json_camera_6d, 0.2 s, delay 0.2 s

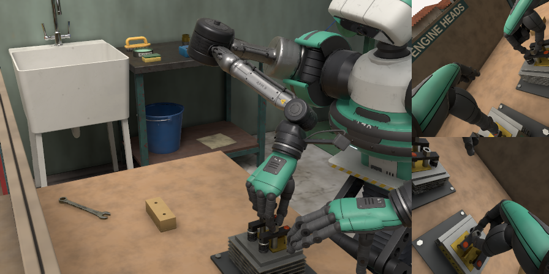R 136 171 959, 3 93 38, -67 30 -68, 3, tips 15 32 123, 17 57 125, 7 44 64, -10 41 57, -22 41 52. L 196 189 783, -33 85 40, 92 39 -8, 96, tips 15 12 123, 21 -106 124, 4 -106 125, -13 -107 122, -28 -104 102. Base. Camera 1441, -2 -92 -38
{"right": {"position": [0.136, 0.171, 0.959], "rotation": [0.739, 0.233, -0.632, -0.673, 0.296, -0.678], "gripper": 0.003, "thumb": [0.015, 0.032, 0.123], "index": [0.017, 0.057, 0.125], "middle": [0.007, 0.044, 0.064], "ring": [-0.010, 0.041, 0.057], "little": [-0.022, 0.041, 0.052]}, "left": {"position": [0.196, 0.189, 0.783], "rotation": [0.226, -0.343, 0.912, 0.917, 0.391, -0.080], "gripper": 0.096, "thumb": [0.015, 0.012, 0.123], "index": [0.021, -0.106, 0.124], "middle": [0.004, -0.106, 0.125], "ring": [-0.013, -0.107, 0.122], "little": [-0.028, -0.104, 0.102]}, "base": [0.000, 0.000, 0.000]}

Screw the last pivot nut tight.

{"right": {"position": [0.136, 0.170, 0.961], "rotation": [-0.062, 0.376, -0.925, -0.998, -0.003, 0.066], "gripper": 0.000, "thumb": [0.017, 0.042, 0.121], "index": [0.018, 0.045, 0.120], "middle": [0.007, 0.045, 0.063], "ring": [-0.010, 0.043, 0.056], "little": [-0.021, 0.041, 0.051]}, "left": {"position": [0.196, 0.189, 0.783], "rotation": [0.226, -0.342, 0.912, 0.917, 0.392, -0.080], "gripper": 0.096, "thumb": [0.015, 0.012, 0.123], "index": [0.021, -0.106, 0.124], "middle": [0.004, -0.106, 0.125], "ring": [-0.013, -0.107, 0.122], "little": [-0.028, -0.104, 0.102]}, "base": [0.000, 0.000, 0.000]}
